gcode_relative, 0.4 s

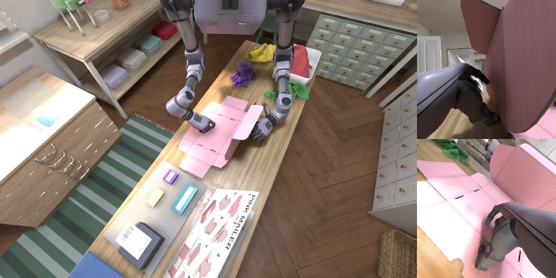R 333 -93 806, -1 12 -99, 18 98 12, 32, tips 16 15 110, 24 79 112, 5 44 75, -11 40 66, -27 38 59. L 398 115 864, 32 -77 -55, -72 18 -67, 49, tips 15 -3 125, 24 -91 126, 5 -43 71, -11 -40 62, -27 -37 57. Base. Camera 887 -11 1669, -49 -6 -87, -8 100 -2

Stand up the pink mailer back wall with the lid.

T1 G91 G1 X0.9 Y0.2 Z-2.7 A-0.3 B2.1 C0.1 S42.6
T2 G91 G1 X0.0 Y0.0 Z0.0 A0.0 B0.0 C0.0 S59.9
T2 M100 (thumb) 0.0 2.0 0.1
T2 M100 (index) 0.4 -4.0 -0.4
